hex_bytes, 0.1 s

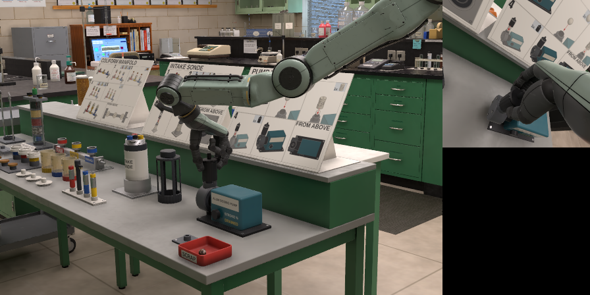R -45 417 1722, 0 100 0, 85 0 53, 36, tips 19 28 149, 31 83 150, 8 83 150, -13 51 67. Base. Camera 578, 0 21 98, 100 2 0

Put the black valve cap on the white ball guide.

7FC80B7FE7FF7FA833AF27FB7EF80180080080080081E802800800800800800800
